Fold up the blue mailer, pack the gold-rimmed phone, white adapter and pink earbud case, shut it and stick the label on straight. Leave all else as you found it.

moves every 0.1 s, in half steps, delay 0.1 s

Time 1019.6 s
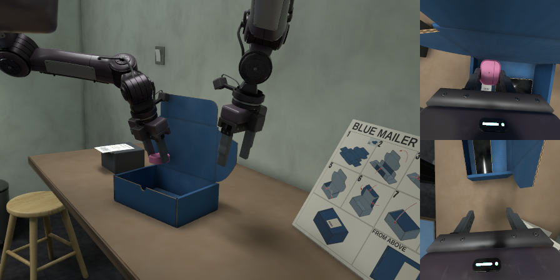C513 R514562466484598514564500577074e519465388 L466579521523593528577500437043e370510517

hold
hold
L500508500
L500522500502502500500
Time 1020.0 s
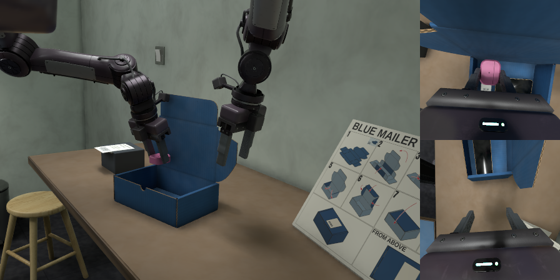C513 R514562466484598514564500577074e519465388 L466579521523593528577500437043e370510517

L498534500
L498546500
L496556499
L496560499
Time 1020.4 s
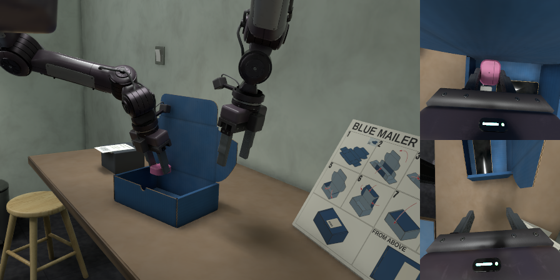C513 R514562466484598514564500577074e519465388 L466588521523593529577500436043e372509518

L498556500
L498548500e521498495
L498536500
L496524499
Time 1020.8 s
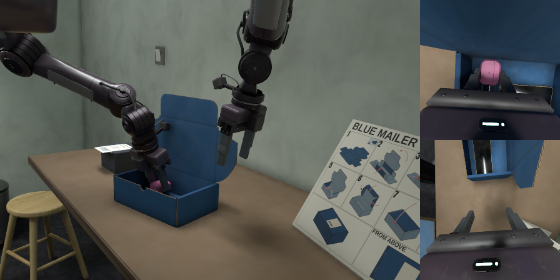C513 R514562466484598514564500577074e519465388 L466601521523593529577500436043e375509516

hold
L496502497
hold
hold
R498498500500500500492 L498498500500500500511
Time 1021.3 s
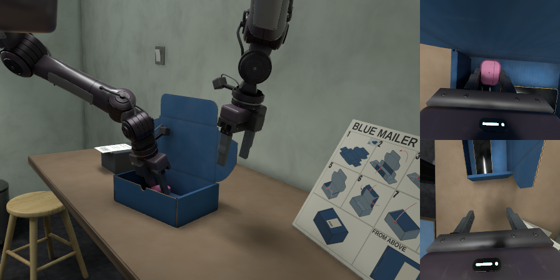C513 R514562466484598514564500577074e519465388 L466603521524593529577500436043e376509516

hold
R496498499
hold
L496496499
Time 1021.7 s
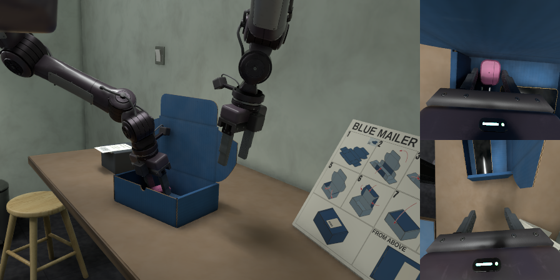C513 R514562466484598514564500577066e519465388 L466603521523593529577500436054e376509516

R497498504503506505500 L496482499
R496498514509512509500 L496462499
R498498528514520516500 L498436500
R498498544517528523500 L496418499500502500500e482494514
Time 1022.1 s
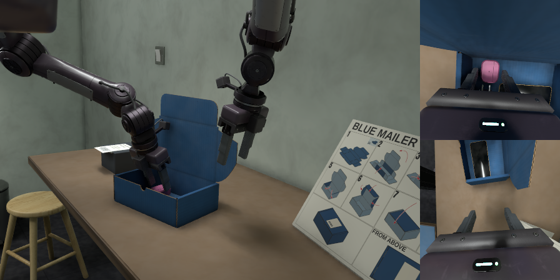C513 R514562468480596519569500573066e518466387 L466597521523593529577500436054e374509517

R500500561519532527500 L490412503499512496500e473488523
R500502573520534529500 L481418509499524492500
R496506570523532527500 L465436517499536490500
R490508561521530525500 L452452524498546488500
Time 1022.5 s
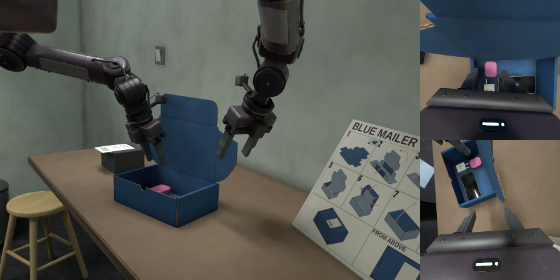C513 R514563482468586539584507554066e518470389 L464579521531592525568497426054e366507521

R486510546514522518500 L443460533498548486500
R484512530509514511500 L443460537498550484500
R488508515505508505500 L450462542498550484500
L462464545498548484500
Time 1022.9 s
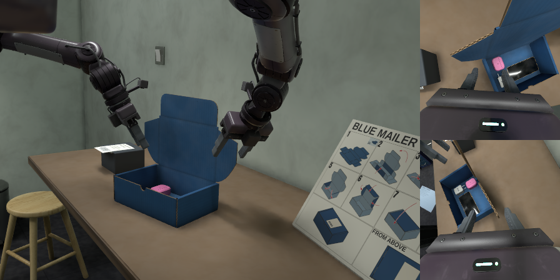C513 R512565491464578551590513542066e516476391 L452570529547588509535490407054e346496530

L478468543498548486500
R500500498 L493476539498550486500
L508484529498546486500
L520494519498542488500e536492515
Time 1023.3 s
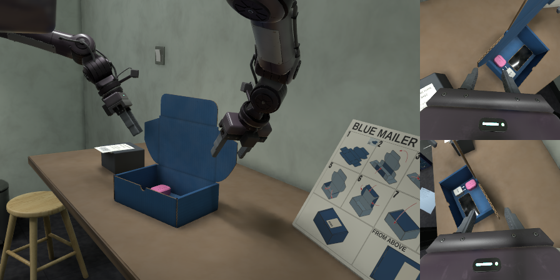C513 R512566492464578552590513542066e516477391 L448564539556582488497487401054e337487534

L528504504499532490500
L527510496501520494500
L513508492500510498500
hold
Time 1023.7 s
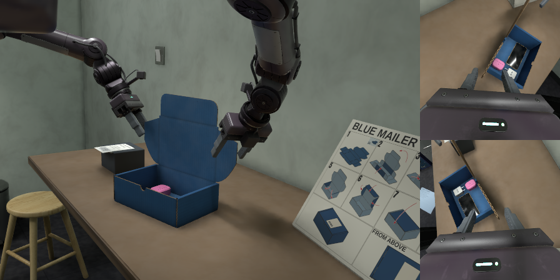C513 R512566492464578552590513542066e516476390 L454565540558578475476487404054e345486536

hold
hold
hold
hold
